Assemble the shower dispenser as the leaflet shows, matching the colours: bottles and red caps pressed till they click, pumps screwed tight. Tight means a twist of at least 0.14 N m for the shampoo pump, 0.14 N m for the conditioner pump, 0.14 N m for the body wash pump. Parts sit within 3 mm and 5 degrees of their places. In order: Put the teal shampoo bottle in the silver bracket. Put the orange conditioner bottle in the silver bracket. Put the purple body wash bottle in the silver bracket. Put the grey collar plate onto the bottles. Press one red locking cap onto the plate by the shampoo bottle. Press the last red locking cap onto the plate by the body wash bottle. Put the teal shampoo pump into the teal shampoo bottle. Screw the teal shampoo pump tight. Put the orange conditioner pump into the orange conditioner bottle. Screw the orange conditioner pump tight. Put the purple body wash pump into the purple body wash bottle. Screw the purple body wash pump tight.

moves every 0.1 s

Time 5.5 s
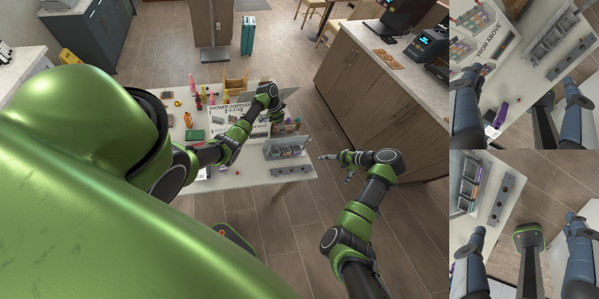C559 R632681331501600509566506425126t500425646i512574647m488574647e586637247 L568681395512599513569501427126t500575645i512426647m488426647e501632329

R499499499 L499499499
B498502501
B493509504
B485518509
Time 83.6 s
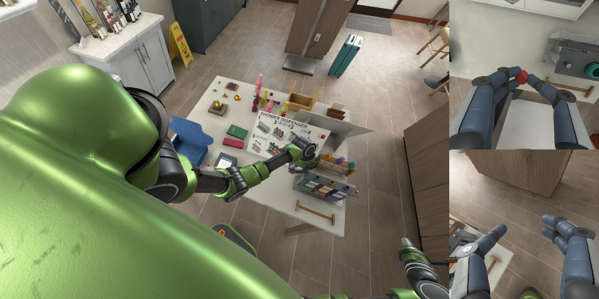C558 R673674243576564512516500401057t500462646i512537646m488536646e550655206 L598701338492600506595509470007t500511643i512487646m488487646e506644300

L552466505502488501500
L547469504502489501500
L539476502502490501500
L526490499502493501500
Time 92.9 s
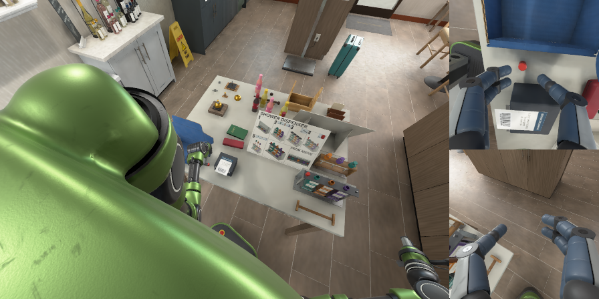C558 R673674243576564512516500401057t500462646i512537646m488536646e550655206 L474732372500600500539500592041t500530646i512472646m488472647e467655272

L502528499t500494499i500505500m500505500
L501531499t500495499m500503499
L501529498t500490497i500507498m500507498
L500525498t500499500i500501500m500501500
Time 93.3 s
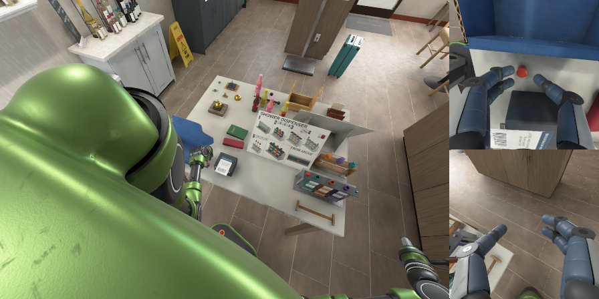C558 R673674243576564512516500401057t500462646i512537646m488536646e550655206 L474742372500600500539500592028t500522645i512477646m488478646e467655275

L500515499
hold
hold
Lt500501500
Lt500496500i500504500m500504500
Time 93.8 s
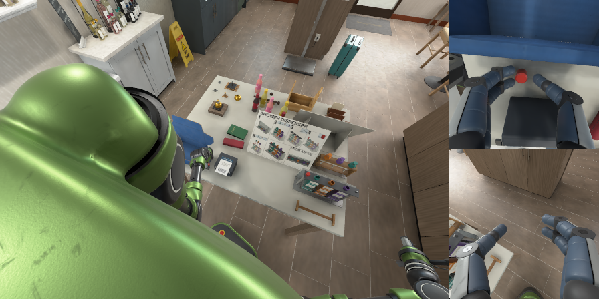C558 R673674243576564512516500401057t500462646i512537646m488536646e550655206 L475746372500600500539500592029t500523645i512477647m488478647e467655277

Lt500489500i500511500m500511500
Lt500492497i500506498m500506498
Lt500498500i500503500m500502500
Lt500498499i500502499m500502499
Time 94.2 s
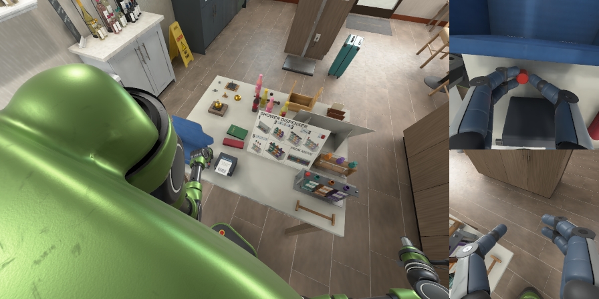C558 R673674243576564512516500401057t500462646i512537646m488536646e550655206 L475746372500600500539500592015t500516644i512484646m488484646e467655276

Lt500486495i500512496m500512496
Lt500474487i500521491m500522491
Lt500470482i500525488m500525488
Lt500472483
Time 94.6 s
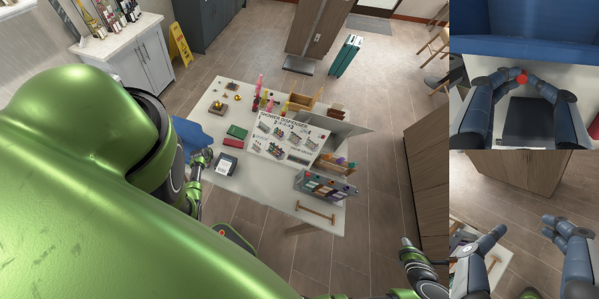C558 R673674243576564512516500401057t500462646i512537646m488536646e550655206 L475746372500600500539500592008t500512643i512487645m488487645e467655276

Lt500474485
Lm500525488
hold
hold
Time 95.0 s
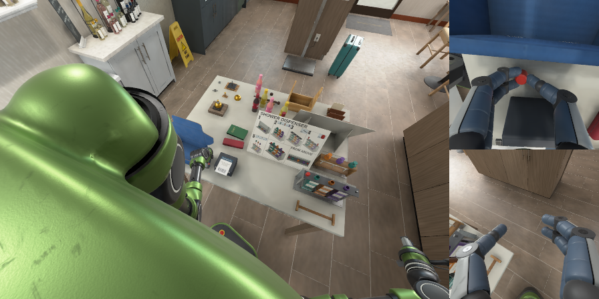C558 R673674243576564512516500401057t500462646i512537646m488536646e550655206 L475746372500600500539500592007t500511642i512487645m488486645e467655276

L499490499
L499478499500501499500
L501462500501502500500
L504451501502503500500
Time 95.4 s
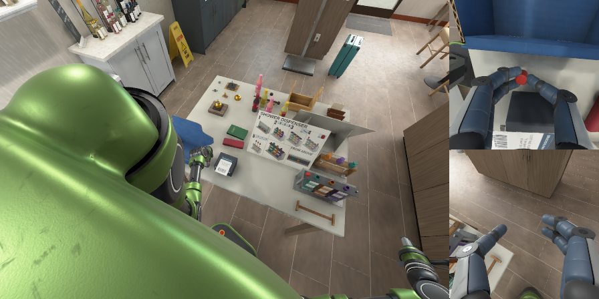C558 R673674243576564512516500401057t500462646i512537646m488536646e550655206 L475740372500600500540500592007t500511642i512488645m488487645e467655274

L510451502505507502500
L515457504507511503500
L520466506509515504500
L522471507510518504500
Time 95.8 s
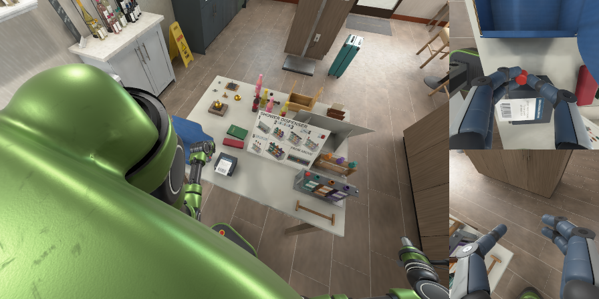C558 R673674243576564512516500401057t500462646i512537646m488536646e550655206 L479724373497600508551494586007t500511642i512488645m488487645e466655269

L524474507511519505500
L524474507512519505500
L524475507512519505500
L524475507512519504500
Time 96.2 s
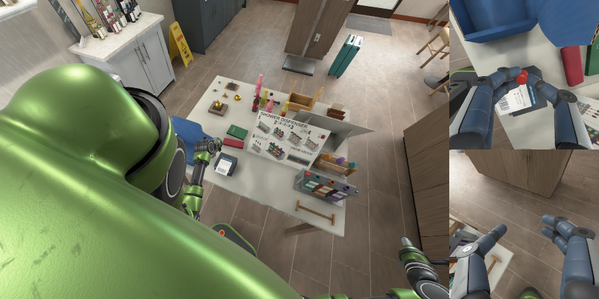C558 R673674243576564512516500401057t500462646i512537646m488536646e550655206 L488715376494597523569487571007t500511642i512488645m488487645e465654266

L524475507512519504500
L524474508512519504500
L524475508512519505500
L524475507512519505500
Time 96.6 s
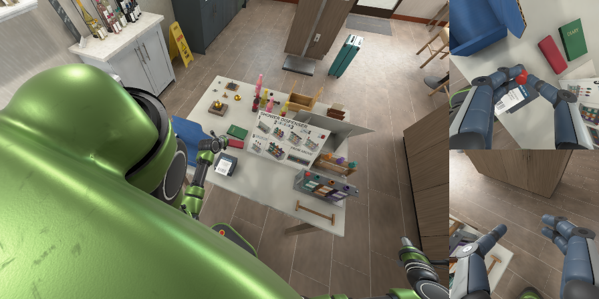C558 R673674243576564512516500401057t500462646i512537646m488536646e550655206 L497706380496592538585483551007t500511642i512488645m488487645e464654266

L524475507512519504500t500475486m500525487
L523475507511519504500
L523475507511519504500
L523475508512519505500
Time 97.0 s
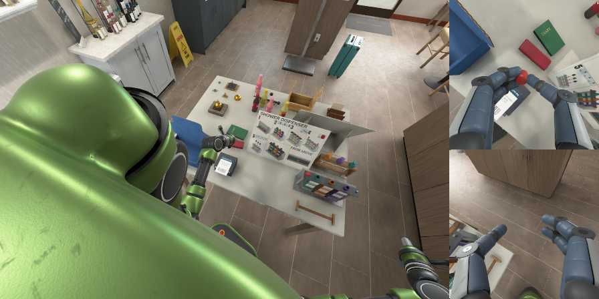C558 R673674243576564512516500401057t500462646i512537646m488536646e550655206 L505697382501586551595483527007t500511642i512488645m488487645e463654267

L523475508512519505500
L524475508512519505500
L524474508512519504500
L523475507511519504500
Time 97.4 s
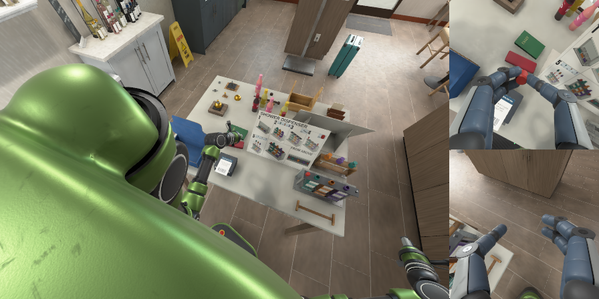C558 R673674243576564512516500401057t500462646i512537646m488536646e550655206 L514688386509578562599487502007t500511642i512488645m488487645e464655269

L523475508511519504500
L523475508512519505500
L522476508512518505500t500476487m500526487
L520477507511517504500
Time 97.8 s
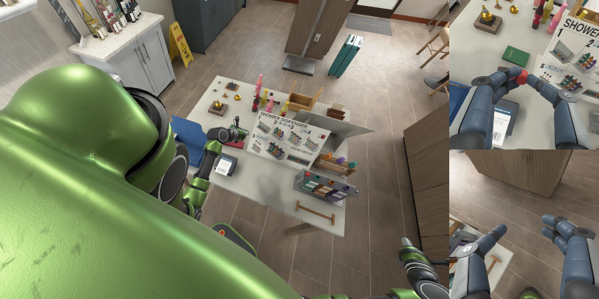C558 R673674243576564512516500401057t500462646i512537646m488536646e550655206 L523680389519569569597494478007t500511642i512488645m488487645e465655274

L516482505508514503500
L512486504506510502500
L506492502503506501500
hold
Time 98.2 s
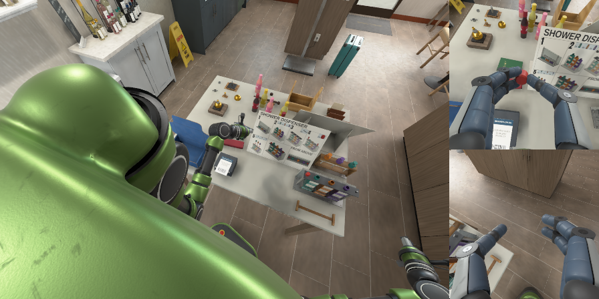C558 R673674243576564512516500401057t500462646i512537646m488536646e550655206 L528674391527564572594500465007t500511642i512488645m488487645e466655277

hold
hold
B500499501
B500496502
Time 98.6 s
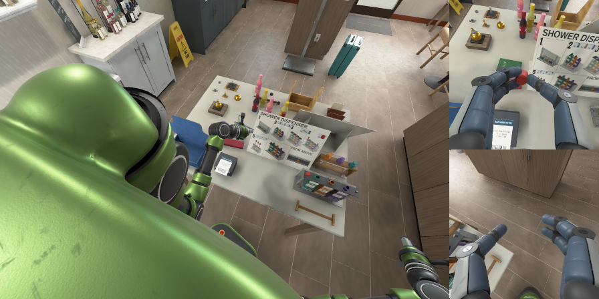C558 R673674243576564512516500401057t500462646i512537646m488536646e550655206 L528674391528564571593500464007t500511642i512488645m488487645e467655278

B500492504
B500487507
B501482510
B501477513
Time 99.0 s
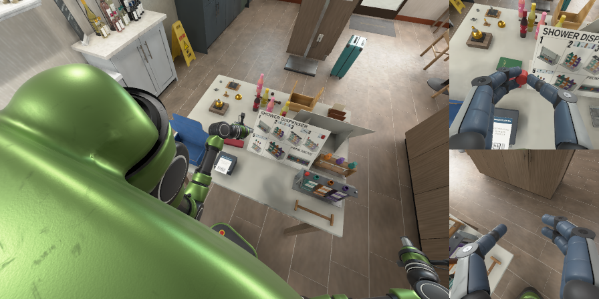C559 R673674243576564512516500401057t500462646i512537646m488536646e551655206 L528674390528564571593499464007t500511642i512488645m488487645e467655277

B501473515
B501469517
B501465519
B501462522
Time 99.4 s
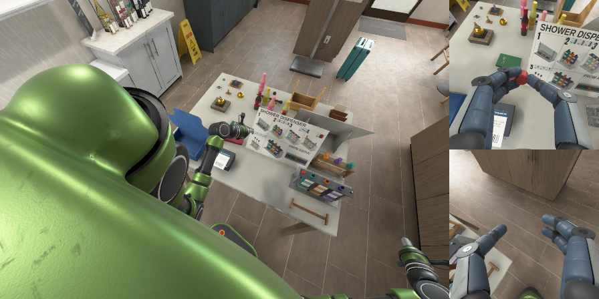C558 R673674243576564512516500401057t500462646i512537646m488536646e550655206 L528674391528564571593500464007t500511642i512488645m488487645e467655277

B501458524
B502454526
B502450527
B502447529
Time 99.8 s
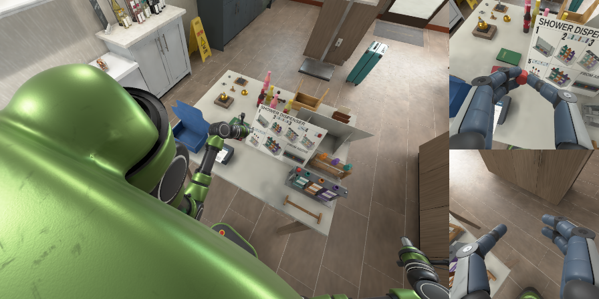C558 R673674243576564512516500401057t500462646i512537646m488536646e551655206 L528674391528564571593499464007t500511642i512488645m488487645e467655277

B503444531
Lt500477488i500523488m500526486 B503441533
B503439534
B503436536
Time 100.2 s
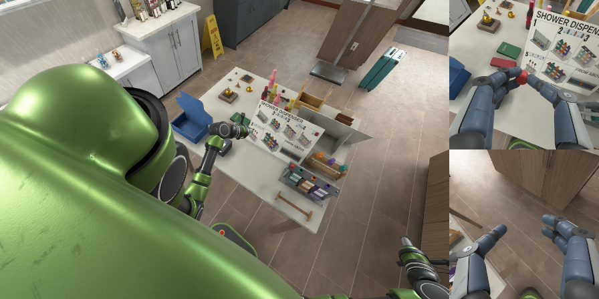C558 R673674243576564512516500401057t500462646i512537646m488536646e550655206 L528674391528564571593500464007t500512643i512488645m488487645e467655278

B503434537
B503432538
B504431538
B504430539
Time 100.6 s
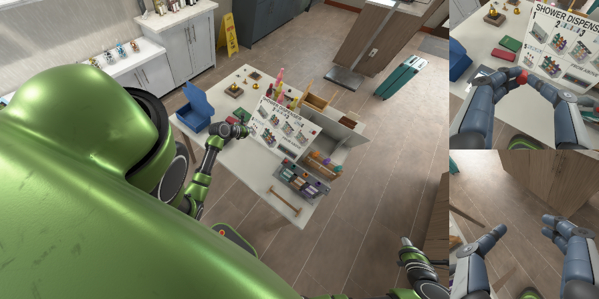C558 R673674244576564512516500401057t500462646i512537646m488536646e551655206 L528674391528564571593500464007t500512643i512488645m488487645e467655278

B504429540
B504428540
B504428540
B503428540
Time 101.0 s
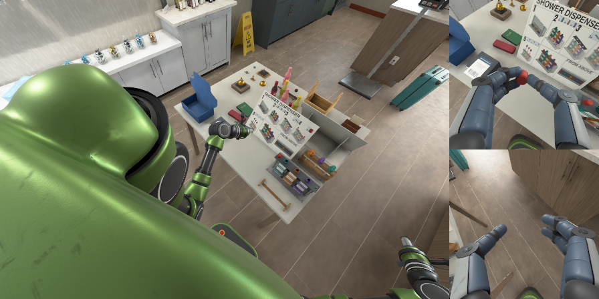C558 R673674243576564512516500401057t500462646i512537646m488536646e550655206 L528674391528564571593500464007t500512643i512488645m488487645e467655278

B504428540
B504428540
B504429540
B503430539
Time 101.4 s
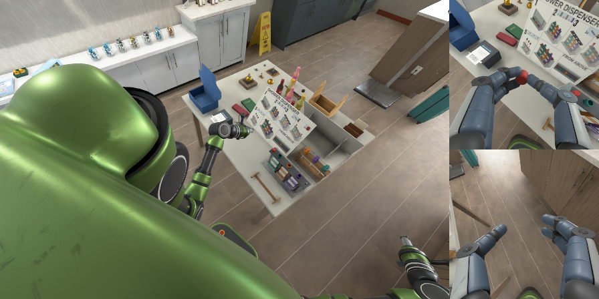C558 R673674244576564512516500401057t500462646i512537646m488536646e550655207 L528674391528564571593500464007t500512643i512488645m488487645e467655278

B504432538
B504434537
B503435536
B502437535
